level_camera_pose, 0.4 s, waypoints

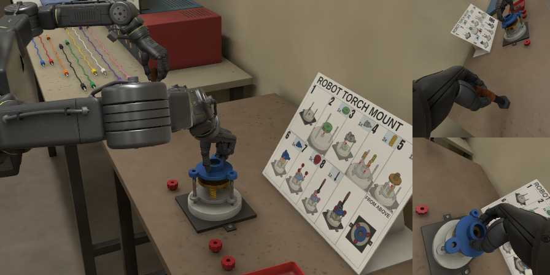R 7 588 1015, 0 100 0, 57 0 82, 34, tips 14 14 104, 20 61 105, 6 61 106, -8 36 47, -18 35 42. L -160 525 1407, 0 100 0, -90 0 43, 15, tips 13 -24 105, 18 -53 106, 4 -50 105, -10 -45 102, -23 -46 92. Base. Camera 715, -1 46 89, 100 2 0
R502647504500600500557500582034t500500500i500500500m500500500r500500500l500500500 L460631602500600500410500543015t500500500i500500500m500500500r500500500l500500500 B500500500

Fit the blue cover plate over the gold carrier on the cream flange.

R502650504501600500556499583020t500523494i498488497m499489496 L460631602500600500410500543000t502485496i499514495m499502499
